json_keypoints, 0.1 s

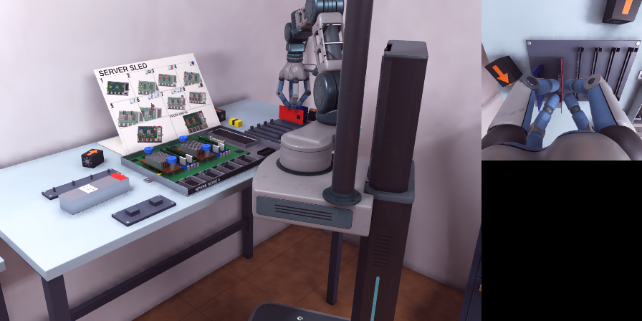R 213 -521 93, 0 0 -100, 94 34 0, 19, tips 0 -19 157, 19 0 157, 0 19 157, -19 0 157. Base. Camera -149 1161 584, 30 -87 -39, -95 -32 0
{"arm": {"points": [213.0, -521.3, 212.8, 194.8, -527.7, 92.8, 231.3, -514.4, 92.8], "thumb": [0.0, -19.1, 157.2], "index": [19.3, 0.0, 157.3], "middle": [0.0, 18.8, 157.2], "ring": [-19.4, 0.0, 157.2]}, "base": [0.0, 0.0, 0.000]}

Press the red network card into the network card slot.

{"arm": {"points": [213.5, -521.5, 203.8, 195.1, -528.0, 83.8, 232.0, -514.6, 83.8], "thumb": [0.0, -18.5, 157.3], "index": [19.0, 0.0, 157.2], "middle": [0.0, 19.1, 157.3], "ring": [-19.2, 0.0, 157.3]}}
